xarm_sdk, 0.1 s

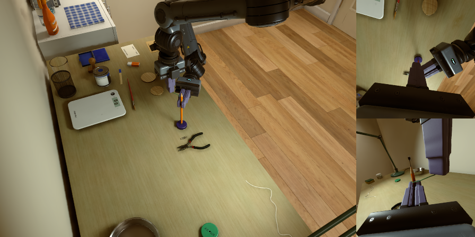R 476 218 883, 64 77 0, 77 -64 0, 7. L 501 171 931, 0 0 -100, -100 -7 0, 0. Base. Camera 774 869 1611, -26 -61 -75, -92 40 0
right.set_servo_cartesian([476.4, 217.9, 883.4, -79.4, -89.8, -50.3])
right.set_gripper_position(59)
left.set_servo_cartesian([501.4, 171.3, 930.9, -179.9, 0.0, -85.9])
left.set_gripper_position(0)
base.move(0.0, 0.0, 0.0)

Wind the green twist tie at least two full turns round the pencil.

right.set_servo_cartesian([476.0, 218.6, 883.8, -78.8, -89.8, -50.9])
right.set_gripper_position(63)
left.set_servo_cartesian([521.7, 196.2, 930.4, -179.7, -0.1, -85.9])
